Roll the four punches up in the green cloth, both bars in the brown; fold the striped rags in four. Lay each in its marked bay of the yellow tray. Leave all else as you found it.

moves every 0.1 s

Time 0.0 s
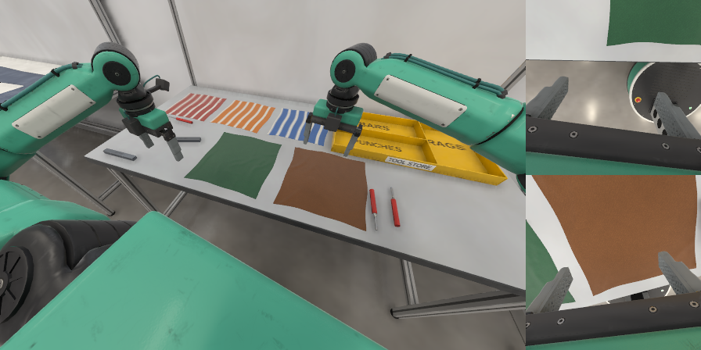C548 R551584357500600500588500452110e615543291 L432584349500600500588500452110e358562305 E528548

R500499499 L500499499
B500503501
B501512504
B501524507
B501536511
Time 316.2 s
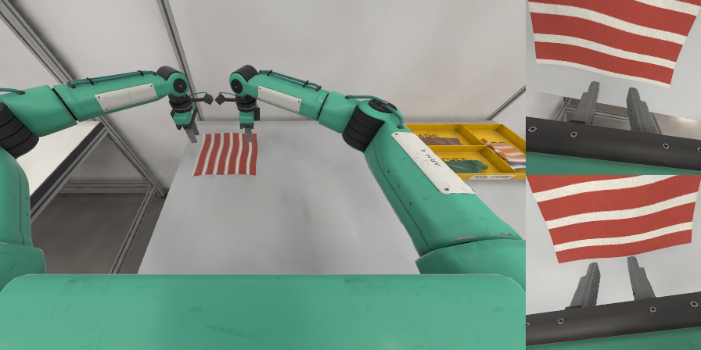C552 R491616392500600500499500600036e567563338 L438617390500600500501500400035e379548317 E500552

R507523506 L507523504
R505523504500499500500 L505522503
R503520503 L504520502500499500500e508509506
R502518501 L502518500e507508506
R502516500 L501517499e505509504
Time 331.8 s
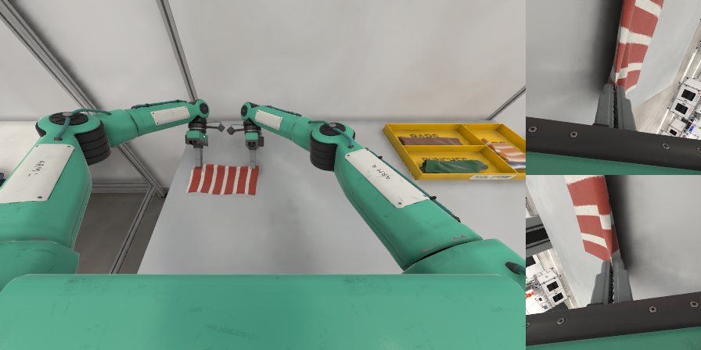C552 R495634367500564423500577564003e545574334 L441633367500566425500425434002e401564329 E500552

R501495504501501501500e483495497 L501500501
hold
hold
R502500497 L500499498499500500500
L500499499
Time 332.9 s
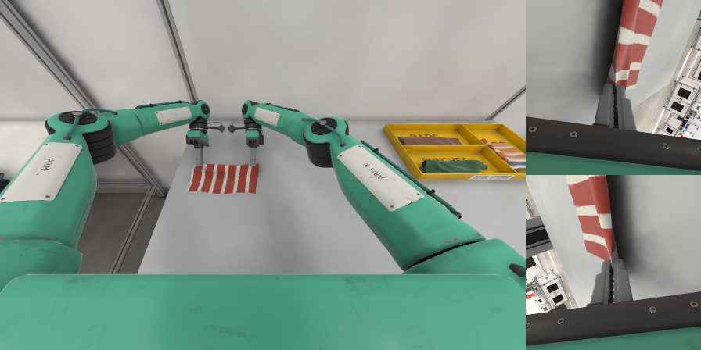C552 R495633369499564423500577564003e543571334 L441634367500564423500423436002e402564330 E500552

hold
R501499500503500500500 L501499501502500500500
R501500503505500500500 L501500504505500500500
R502500504505500500500 L501500505506500500500
R502500504505500500506 L501500505505500500510
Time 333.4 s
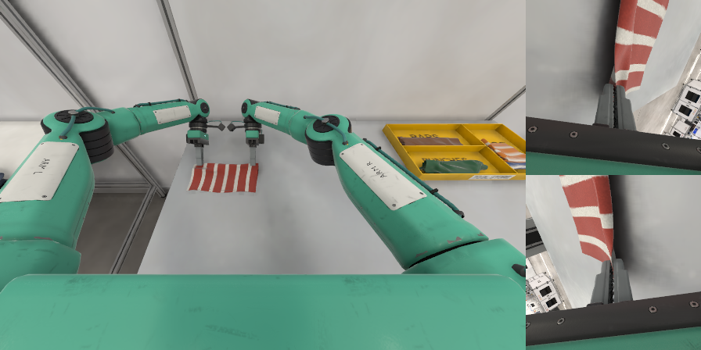C552 R494633371499569428500572569004e544570335 L441634370500569428499428431004e402563330 E500552

R502499503505500500500 L500499505504500500506
R502498503504500500504 L501498504504500500500
R502498502503500500500 L501497503504500500505
R501497502504500500500 L501497503504500501507
R501496502506500500500 L501496503505500501500
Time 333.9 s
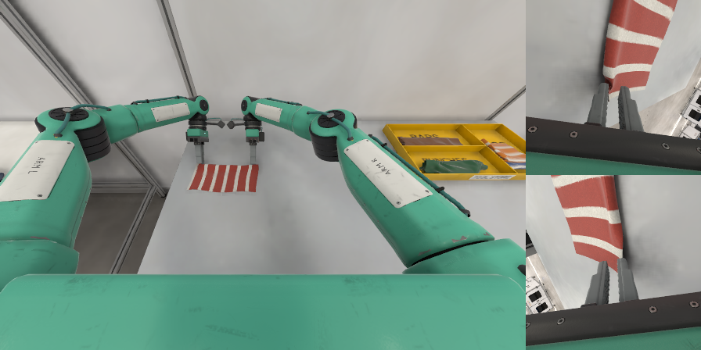C552 R495633373499575433501567575012e546567335 L441634372499574433500433426014e401562330 E500552

R501494503507500500500 L501494503507500500500
R502491504511500500500 L501490504511500500500
R501488504515501500503 L501488507515501500500
R500488500515504500500e526471504 L501488508516503499500
R499490495514507500500e526473502 L503490508514507499503
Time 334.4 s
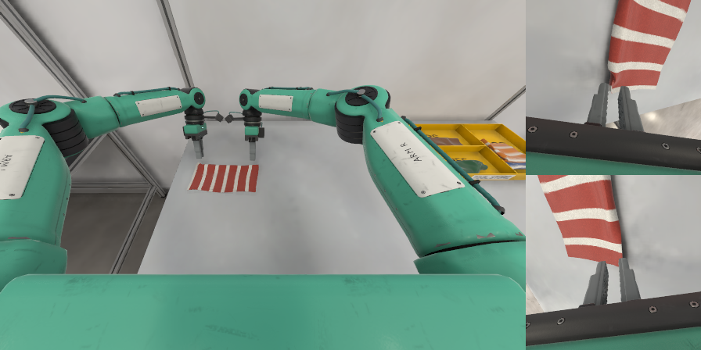C552 R494628375498588453504547588015e558555338 L441629376498588453496453412014e393555326 E500552

R497493489511511500500e525479501 L504492507511511499500
R496495484508514500504e524482499 L505494507508513499503
R494496482507516500500e519484499 L506496506507514498500
R493496481506516500500e516485498 L507497505506515498500e506495503
R492497480505516500500 L508497503505515498500e506496503
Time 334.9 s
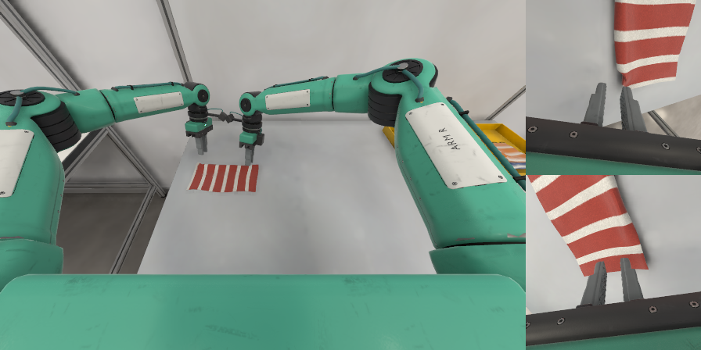C552 R490626366488594469530533590019e571543338 L444627380491594467471466411019e393551326 E500552

R492497481505516500504 L509497503505515498504e506497503
R491498482505516499500 L509498502504516497500
R490498483504516499500 L509498501504516497500
R490498484504516499500 L510498500504516497500
R490498484504516498504e492482497 L510498499504516497504
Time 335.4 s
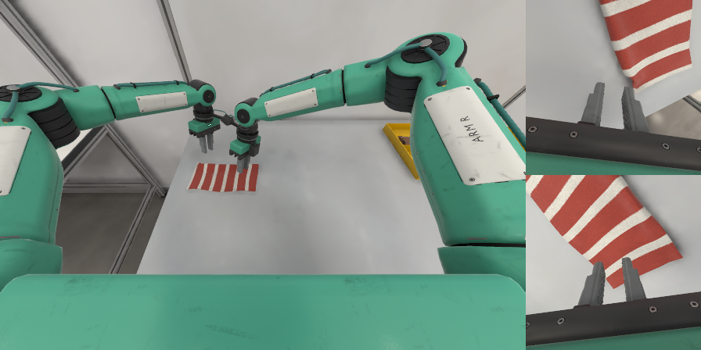C552 R485625357482597482557525579027e573533336 L449626381488597478443475422027e393549326 E500552

R489498485504516498500e487481497 L511498498503515497500
R489499485503516498500e485482496 L511499497503515497500
R489499486503516498500 L511499497503516497500
R489498488504516498505 L510498496502516496504
R489498489504516497500 L511497495502516496500
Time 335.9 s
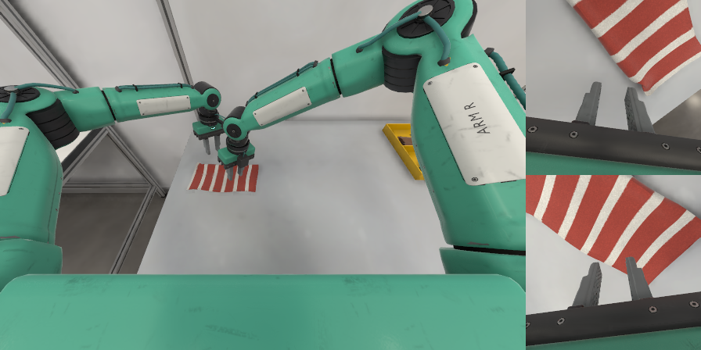C552 R479625351483598493577518561032e564522333 L454626380489598485422482439031e393549326 E500552

R489499489503516497500 L511498494502516496500
R489499490503516497500 L511499493501516496500
R489499492503516497504 L510499492501515496504
R489499492502516497500 L510499492501516496500e497500498
R490499492502516496500e480498496 L510499491501516496500e499499499
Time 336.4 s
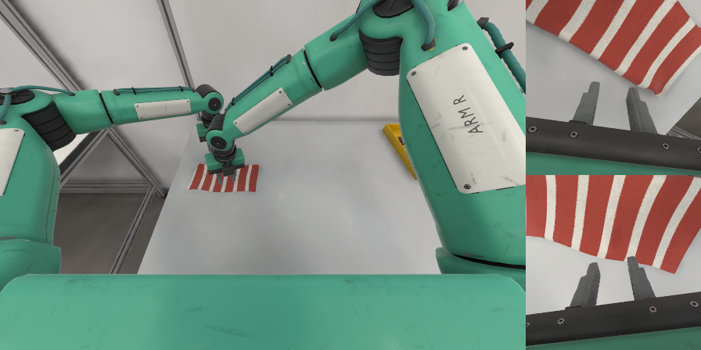C552 R471625346489599504594509532036e550514328 L460626376493599491405491469035e392550325 E500552

R490499494502516496500e484505499 L511499490501516496500
R491500495502516496504e486507500 L511500490500516495505
R491501495502516496500e486510501 L509502489500516495500
R491504495502516496500e488514503 L507504488500515496500
R494509496501511497500e493519506 L505509491500510498500
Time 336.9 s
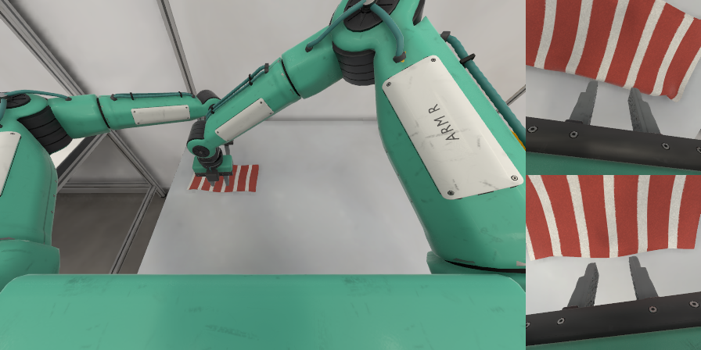C552 R466627344499600509600501503040e542517328 L464627371499600492400499498040e389551324 E500552

R497514498500506499500e499524509 L504514495500505499500
R500515499e502523509 L503514498499502499500
R501511499e502516506 L501511500
Re502510504 L500505499500500500500
hold
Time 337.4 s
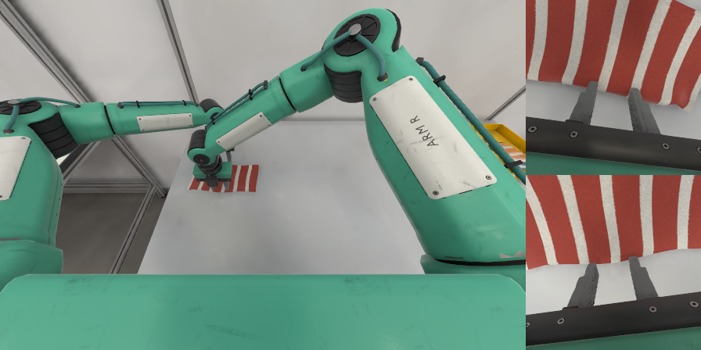C552 R465633343500600508600500499040e542526331 L465634370500600491400500501040e390554324 E500552

R501499499
hold
hold
hold
R501499500 L501499499
R500498501
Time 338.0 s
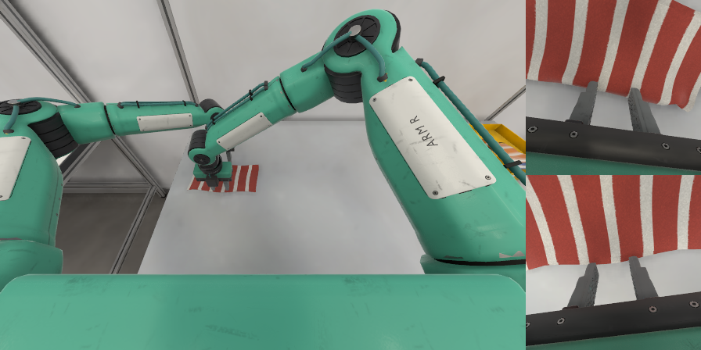C552 R465633344500600509600500499040e542526331 L465634370500600491400500501040e390554324 E500552

hold
R501499499
hold
hold
R500502500501501500500e500507502 L503502499500502500500
R500505501501503500500e501513504 L504504499500503500500
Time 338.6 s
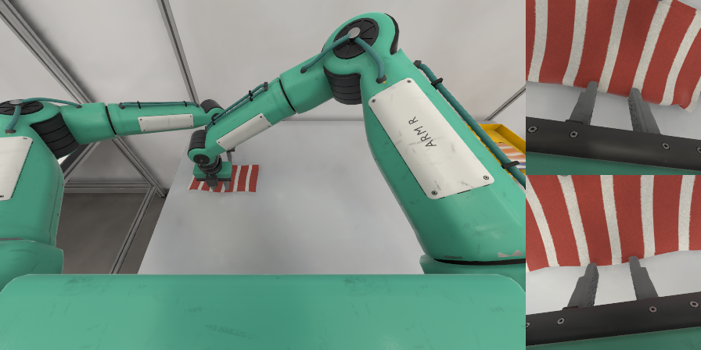C552 R465634344500600509600500498040e542527332 L465634370500600491400500503040e390555325 E500552

R500506502500504500500e503516505 L504505499501504500500
R500506502500504500500e502514504 L504505499501504500500
R500505501500503500500e502514504 L504505499500503500500
R500504500e503514504 L503504499
R500504500500501500500e504514504 L502504499
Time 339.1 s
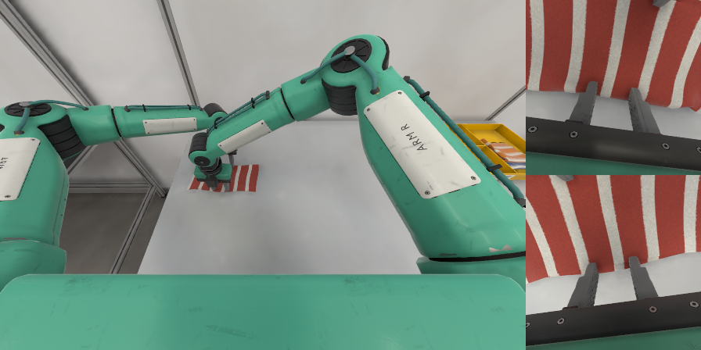C552 R465637345501600509600500493040e543533334 L467637370500600491400500507040e392556325 E500552

R500504500e503512503 L502504499
R501504499e502509502 L501503499
R501503499 L501503499
R501502499
hold
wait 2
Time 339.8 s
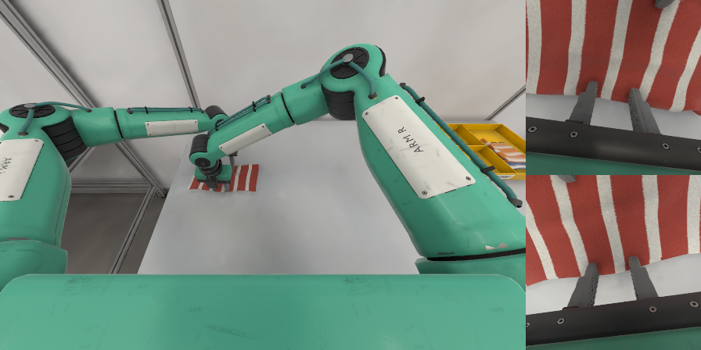C552 R465638346501600509600500492040e544537335 L467639370499600492400500507040e392557326 E500552

R501502499500500500493 L500501499500501500492
R501501499500500500490 L500501499500501500490
hold
R501501499500500500492 L501501499500499500492
hold
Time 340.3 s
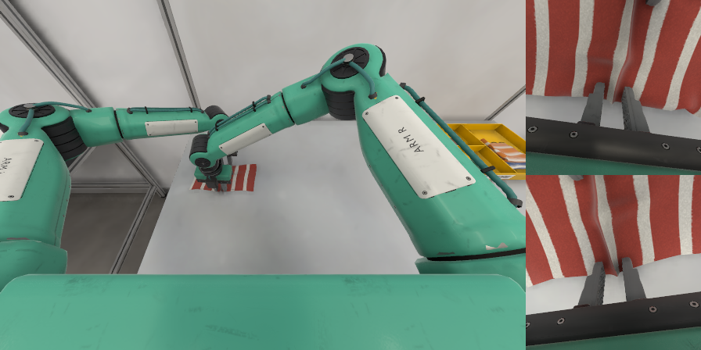C552 R465638346501600509600500492022e544537335 L467639370499600492400500508023e392557326 E500552

R501501499500500500503
hold
R501501499500500500492 L501501499500501500496
hold
hold
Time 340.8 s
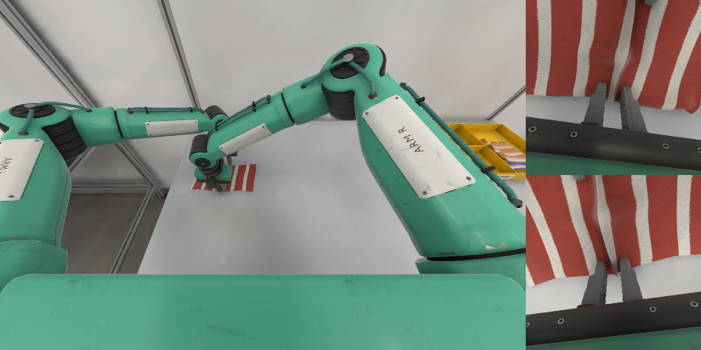C552 R465638346501600509600500492017e544537335 L467639370499600492400500508019e392557326 E500552

R501501499500499500503
R501501499500499500497 L500501499500500500494
hold
hold
hold
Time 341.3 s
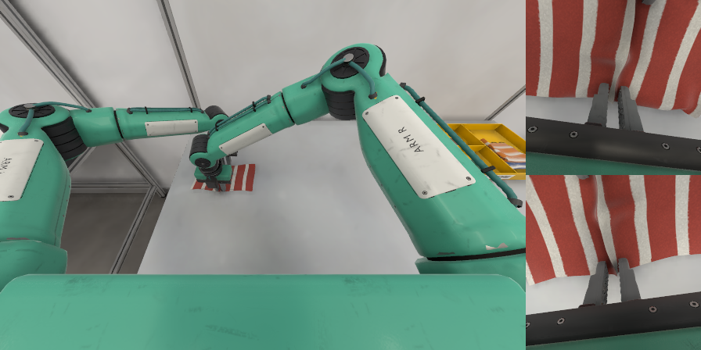C552 R464638346501600509600500493015e544537335 L467639370499600492400500508013e392557326 E500552

R501501499500500500494 L501501499500499500496
hold
hold
R501501499500500500497 L501501499500501500497
hold
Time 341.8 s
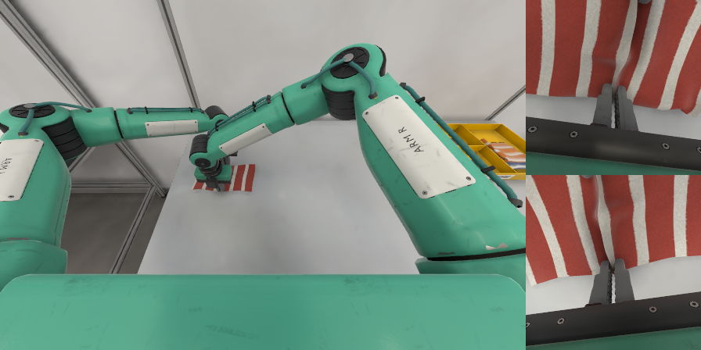C552 R465638346501600509600500492005e544537335 L467639370499600492400500508005e392557326 E500552

hold
hold
hold
R501501499500500500490
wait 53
R501496499 L500496499
R501491499 L500490499
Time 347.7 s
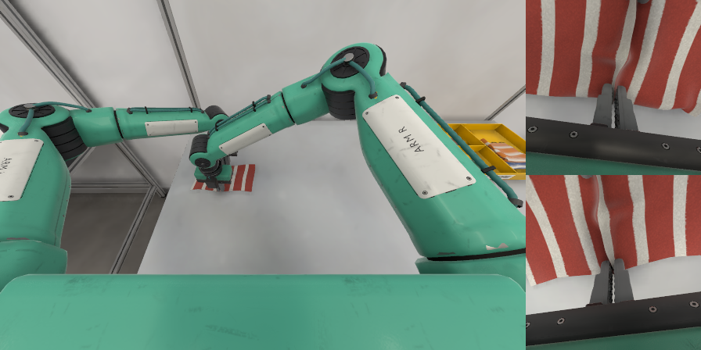C552 R465637346501600509600500492004e544536334 L467639370499600492400500508005e392557326 E500552

R501485499500501500500 L501484499
R501481498 L502480498500501500500
R501480499 L501479498
R501479499 L501479499
R501479499e503489498 L501479500e501489500
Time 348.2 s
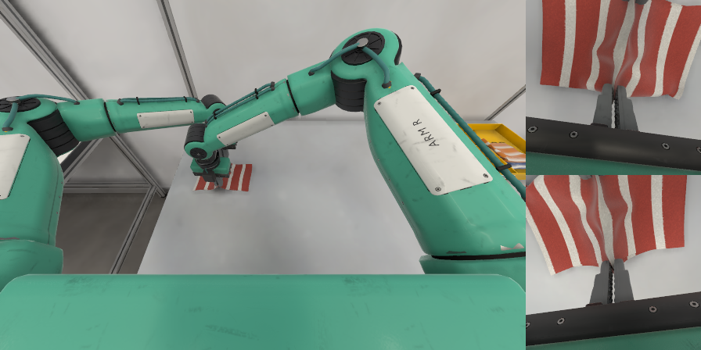C552 R465628346501600509600500491004e547531334 L467629370499600492400500509005e391553325 E500552

R501478499500501500500e503488498 L501478499e502488499
R501475499e504489498 L501475498500501500500e501489499
R501473499e505488497 L501473499e500489499
R501472499e505488497 L500472499
R502473499e505488497 L501472498
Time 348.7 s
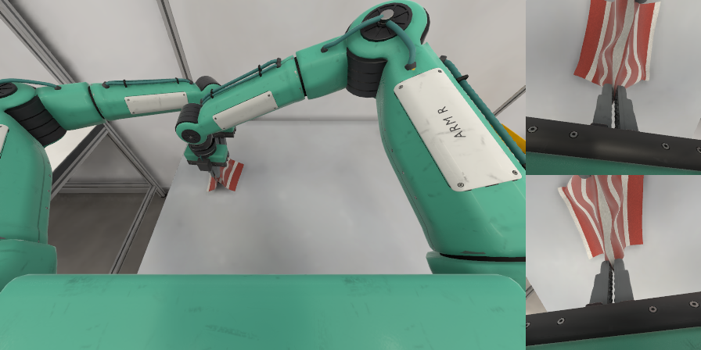C552 R465614345501600509600500490004e549523332 L467615370499600492400500510005e390545324 E500552

R506475498500497500500 L502473498499497500500
R511477497500492500500 L503476498499492500500
R516482497500488500500 L504482497500488500500
R518487497500485500500 L505487496500485500500
R519491497500484500500 L505491496500484500500
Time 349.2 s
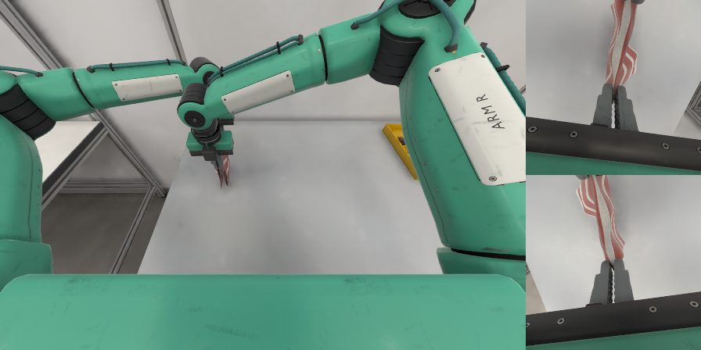C552 R471604345499600509600500508004e558518331 L468604369501600491400500493005e389541323 E500552

R519493497500484499500 L504493495500484500500
R519494498500484499500e521499500 L504494494500484500500e501494500
R519495499499483500500e522500500 L505494494500484500500
R520496499499483500500 L506495493500483500500
R520497499500484500500 L505497493500483500500
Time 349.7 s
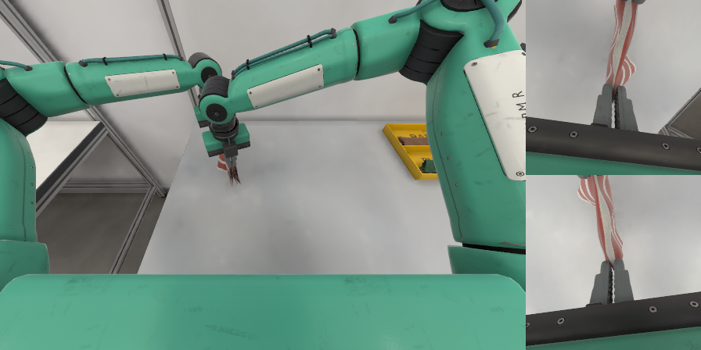C552 R481601344497600508592500539004e570517331 L470601367503600492407500462005e389538322 E500552

R519497499500484500500 L505497493500484500500
R518496500500484500500 L505496493499484500500
R518496500500484500500 L506496492499484500500
R518496501500483499500 L506496491500484500500
R518497501500483499500e518504498 L506496491500483500500e501493500
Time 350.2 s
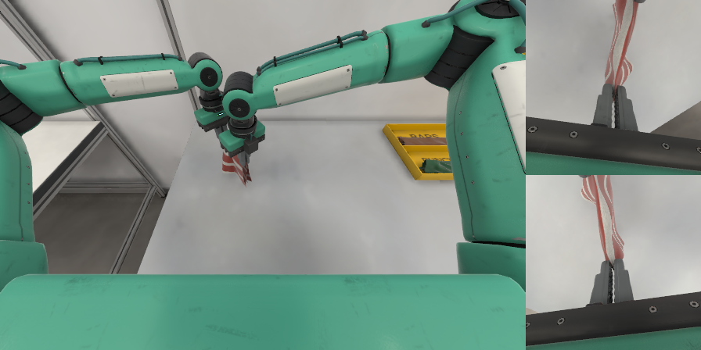C552 R490599344494600507578500563004e582520331 L472600363506600493422500438005e388537321 E500552

R517497501500484500500e519503498 L506496491500483500500e502494499
R516497502500484500500e518505498 L507497490500484500500e501497500
R516497502500484500500e518507498 L507497490500484500500e501497500
R516496503500484500500e518507498 L507497490500484500500
R516496503500483500500e517505497 L508496490500484500500
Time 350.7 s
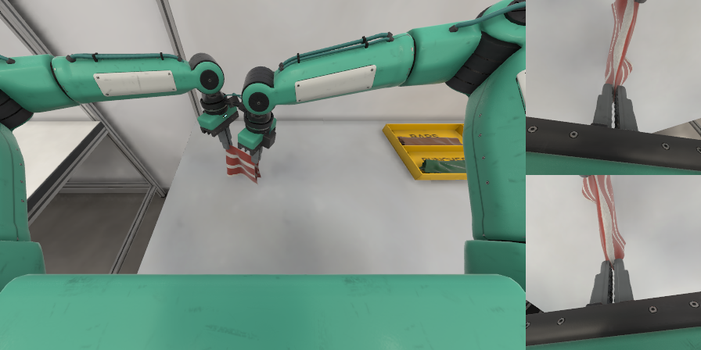C552 R499598346493600505552500585004e592522329 L476599358507600496448500415005e388534320 E500552

R515497503500483500500e515505497 L509496489499484500500
R514497503500484500500e514507498 L509496489499483500500
R514496503500484500500 L509496489500483500500
R514496503501483500500 L509497489500484500500
R513497503501483499500 L510497489500484500500
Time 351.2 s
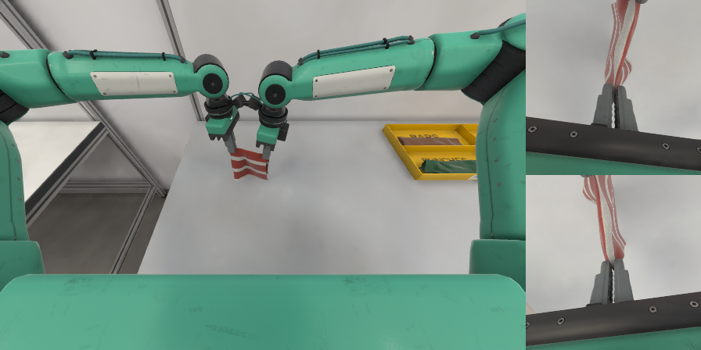C552 R507596348491600502522500598004e601525327 L481597353508600498478500403005e389531321 E500552

R512497504500484499500 L511497488500484500500
R512496504500484500500 L511497488500484500500
R512497504500484500500 L510497489500484500500
R509498502500487500500 L509497491500487500500
R506498502500491500500e504501499 L507497493500491500500e506494501
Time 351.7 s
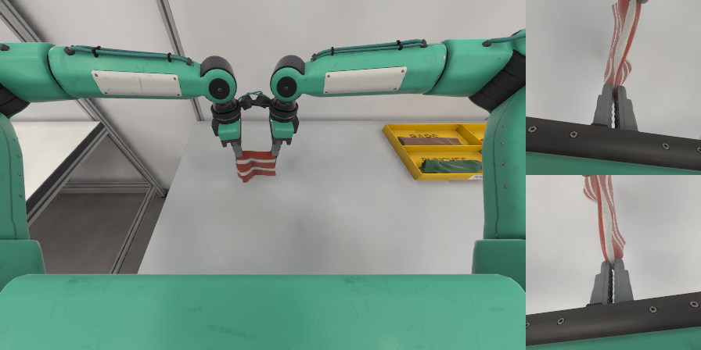C552 R513595351491600499493500600004e606528326 L486596347508600501507500400005e392528322 E500552

R503498501500495500500
L501499498
hold
L500499499
L500499499500499500500
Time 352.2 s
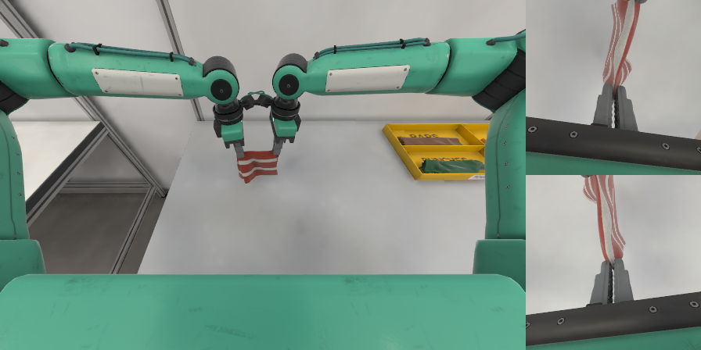C552 R514595351491600499488500599004e607527326 L487596346508600501511500401005e393526322 E500552

hold
hold
R499499498
hold
hold
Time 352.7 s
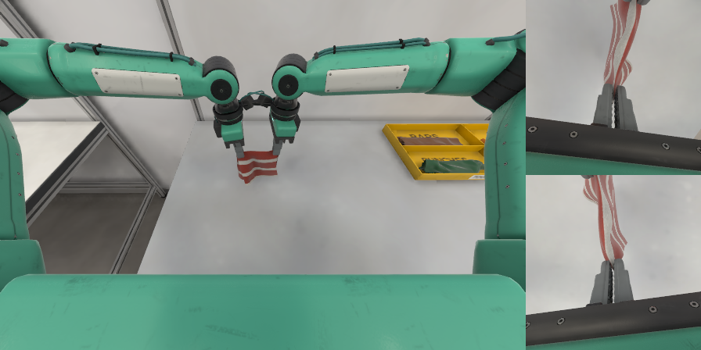C552 R514595351491600499488500599004e606527326 L487596346508600501511500401005e393526322 E500552

hold
hold
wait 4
B500499500
B500496500
B501491499
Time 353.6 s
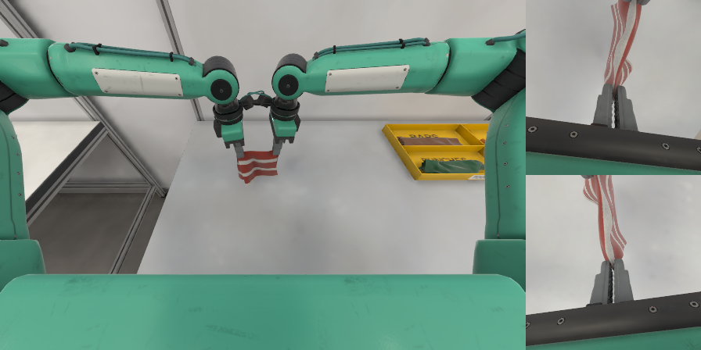C552 R514595351492600499488500599004e607527326 L487596346508600501511500401005e393526322 E500552

B501485498
B501479498
B502474498
B503470497
B503465497
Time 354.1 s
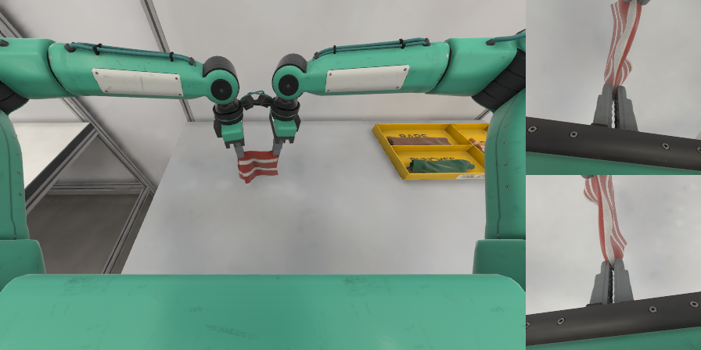C552 R514595351492600499488500599004e607527326 L487596346508600501511500401005e393526322 E500552

B502460496
B503456496
B503452496
B504448495
B504444494
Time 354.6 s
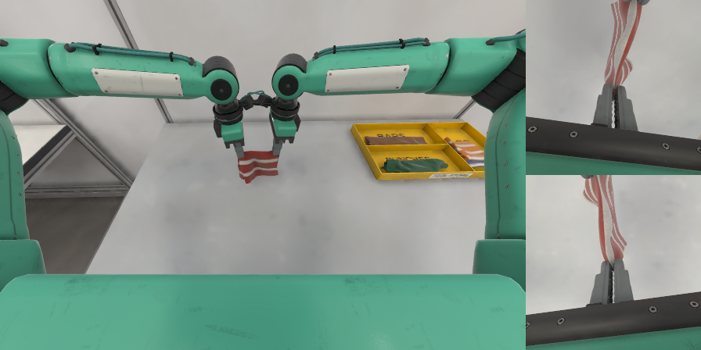C552 R514595351492600499488500599004e607527326 L487596346508600501511500401005e393526322 E500552

B504441494
B504438494
B504435494
B505433494
B505431494
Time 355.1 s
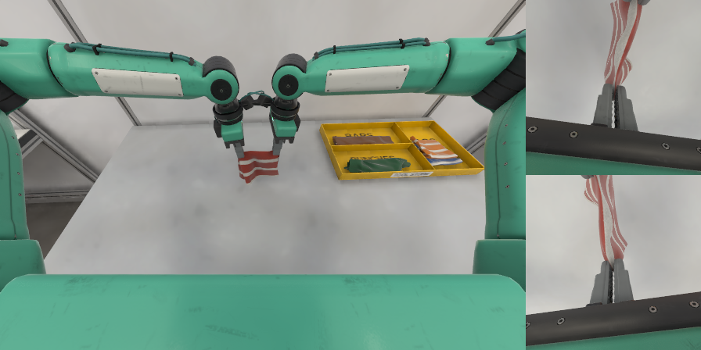C552 R514595351492600499488500599004e607527326 L487596346508600501511500401005e393526322 E500552

B505429493
B505428493
B505428493
B504427493
B505427493
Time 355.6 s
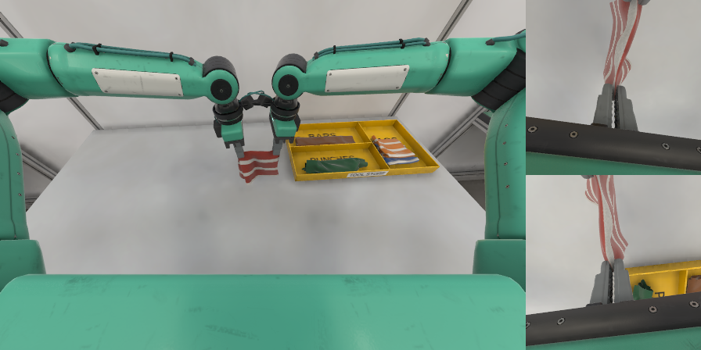C552 R514595351491600499488500599004e607527326 L487596346508600501511500401005e393526321 E500552

B505427493
B505428493
L500499499 B505430493
B505432493
B504433494
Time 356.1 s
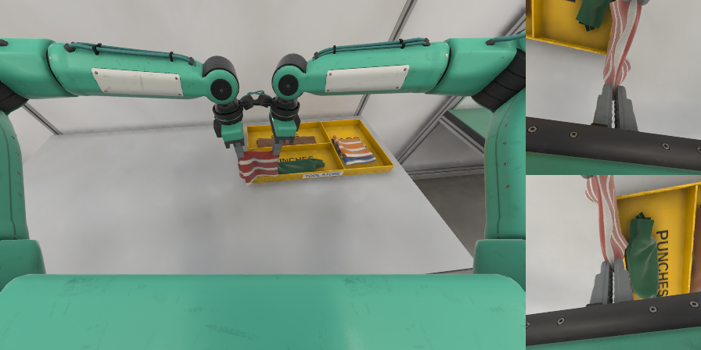C552 R514595351491600499488500599004e606527326 L487596346508600501511500401005e393526322 E500552

B504435494
B504438494
B504441495
B504445495
B504449495
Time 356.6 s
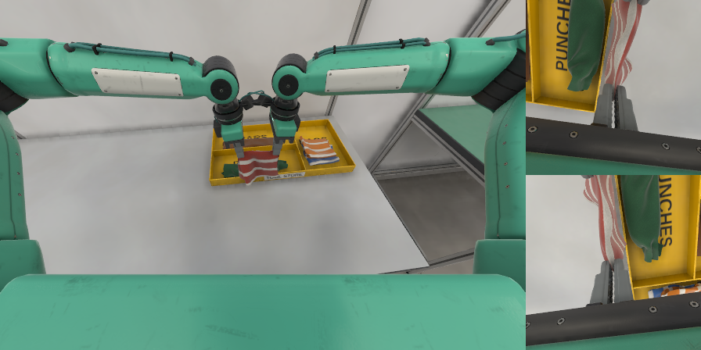C552 R514595351491600499488500599004e606527326 L487596346508600501511500401005e392526322 E500552

B503452495
B503456496
B503461496
B503466497
B502470497
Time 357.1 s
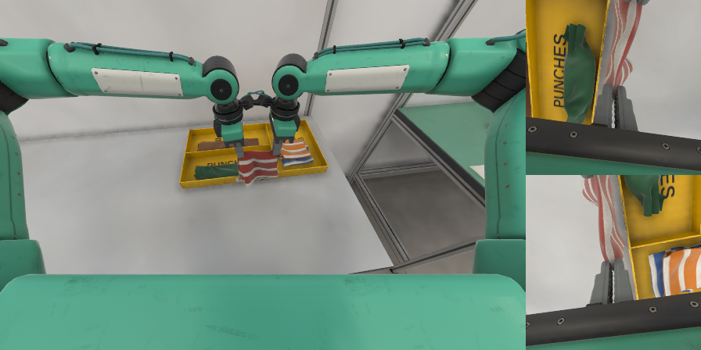C552 R514595351491600499488500599004e606527326 L487596346508600501512500401005e392526322 E500552

B501475498
B501480498
B501486499
B501491499
hold
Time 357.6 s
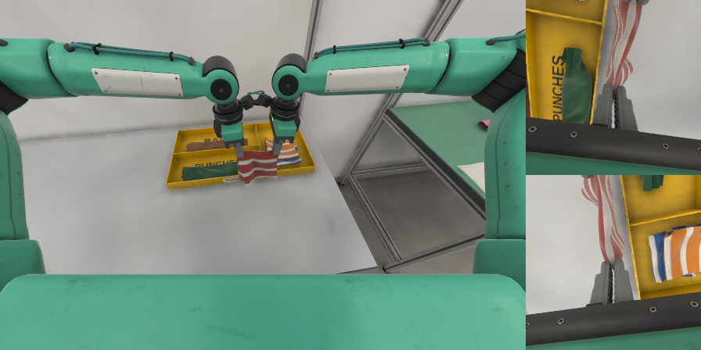C552 R514595351491600499488500599004e606527326 L487596346508600501512500401005e393526322 E500552

hold
hold
hold
hold
hold
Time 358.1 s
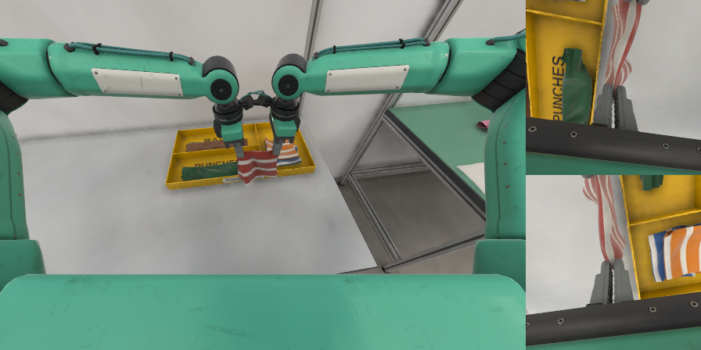C552 R514595351491600499488500599004e606527326 L487596346508600501511500401005e393526322 E500552

hold
hold
hold
hold
hold
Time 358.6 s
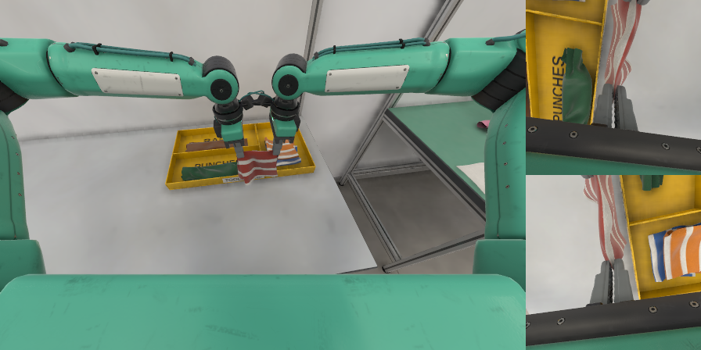C552 R514595351491600499488500599004e606527326 L487596346508600501511500401005e393526322 E500552

hold
hold
hold
hold
hold
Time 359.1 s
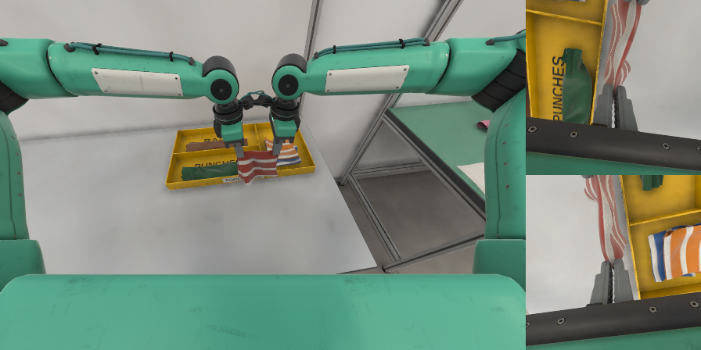C552 R514595351491600499488500599004e606527326 L487596346508600501511500401005e393526322 E500552

hold
hold
hold
hold
hold
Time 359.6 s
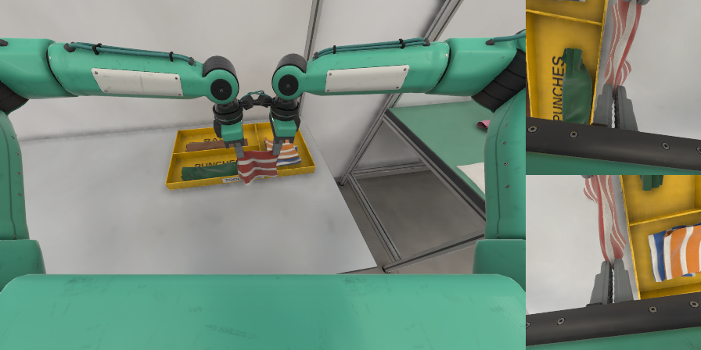C552 R514595351491600499488500599004e606527326 L487596346508600501511500401005e393526322 E500552

hold
hold
hold
hold
R502499503 L502499503
R505499507501500500500 L505499507501500500500
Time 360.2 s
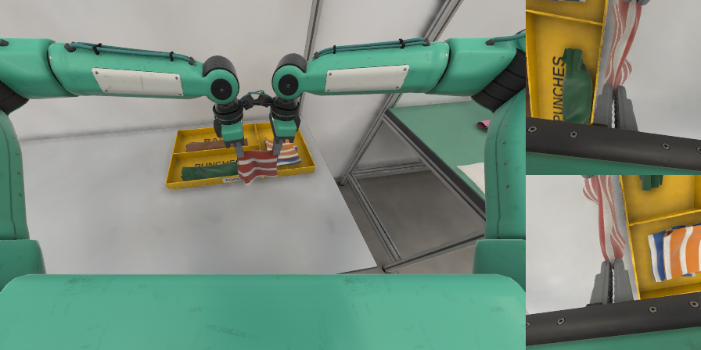C552 R514595352492600499488500599004e607527326 L487596347508600501512500401005e393526322 E500552

R509499512502500500500 L509498512502500500500
R512498517503500500500 L512498517502500500500
R514497522503499501500 L514498521503499501500
R515497526503499501500 L515497524504499501500
R516498527504500500500e505502498 L516497526e521499509
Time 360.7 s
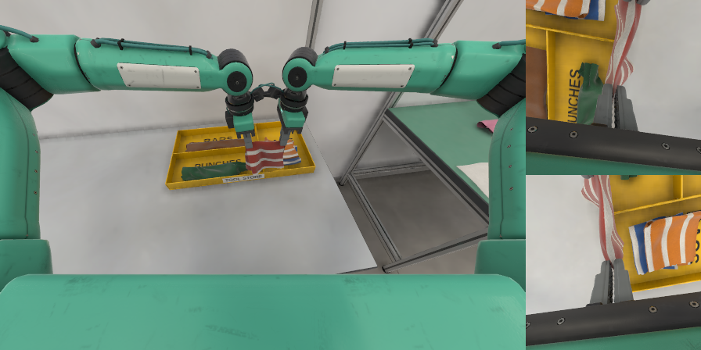C552 R521594362491600503487496599004e610529324 L494595357507600506512505401005e401527326 E500552

R516498527504500500500e505502498 L516498526503500500500
R517497527504500500500e505503498 L516497526504499500500
R516497527504499500500e504504499 L516497526504499500500
R514497528504499501500e501504501 L515498527504500500500
R512498529504500501500 L512498529505500500500
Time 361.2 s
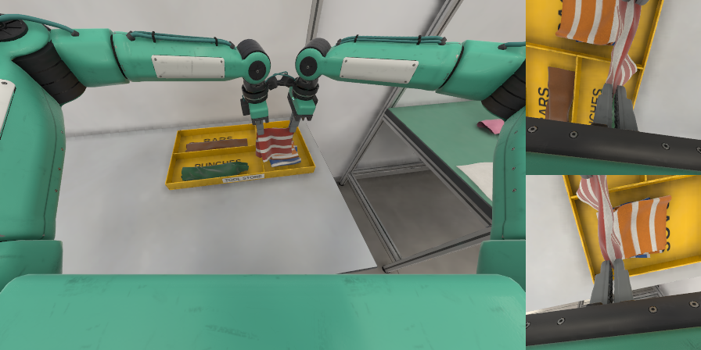C552 R529593378490599510487489599004e613530323 L503594373507599511513510401005e413526330 E500552

R510499529505500500500 L509499530505499501500
R507499530505500500500 L507499530505499501500
R504499531505500501500 L504499530505500500500
R501500531506500501500e488504507 L502499530505500500500
R499500531506500500500e486503508 L499500531506500501500e516504504
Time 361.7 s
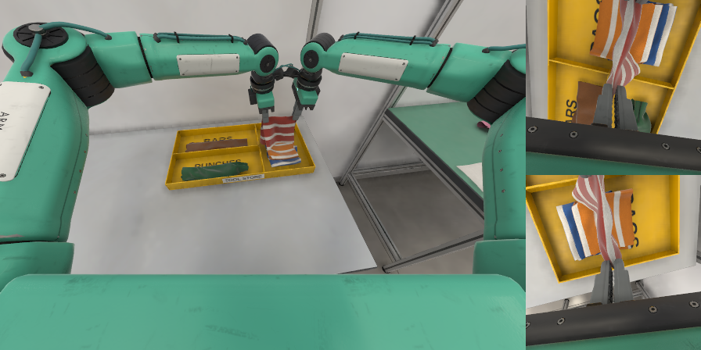C552 R533594395489598518487481597004e610533325 L506594390506598520513519403005e422529333 E500552

R498500531506500500500e485506509 L497500531506500501500e514504503
R497500531506500501500e484507509 L497499531506500500500e513506504
R497501532506500501500e483508509 L497501531506500500500e512509504
R497500531506500501500e482508509 L497501531506500501500e515509505
R497501530506500501500e482509509 L497501531506500501500e516510504
